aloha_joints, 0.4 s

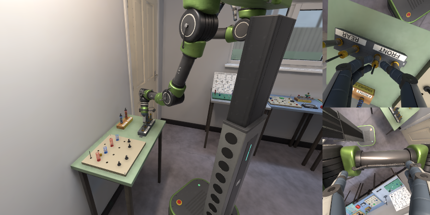R joints 3 81 130 2 110 -1, 250 -232 1642, 0 0 -100, 100 0 0, 126, tips 0 -75 146, 12 74 147, -12 74 147. L joints -4 15 67 -19 -107 -38, 525 212 905, 12 -10 -99, -75 65 -16, 17, tips 0 17 146, 12 -16 147, -12 -16 147. Torso joints 833. Base. Camera -365 775 1537, 70 -57 -43, -63 -78 2
[-0.068, 0.265, 1.168, -0.331, -1.860, -0.670, 0.13, 0.000, 0.017, 0.146, 0.012, -0.016, 0.147, -0.012, -0.016, 0.147, 0.047, 1.409, 2.264, 0.032, 1.914, -0.025, 1.00, 0.000, -0.075, 0.146, 0.012, 0.074, 0.147, -0.012, 0.074, 0.147, 0.833, 0.000, 0.000, 0.000]

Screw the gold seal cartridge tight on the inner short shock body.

[-0.001, 0.286, 1.138, 0.182, -1.936, 0.365, 0.13, 0.000, 0.017, 0.146, 0.012, -0.016, 0.146, -0.012, -0.017, 0.147, 0.046, 1.409, 2.264, 0.032, 1.913, -0.025, 1.00, 0.000, -0.075, 0.146, 0.012, 0.074, 0.147, -0.012, 0.074, 0.147, 0.833, 0.000, 0.000, 0.000]
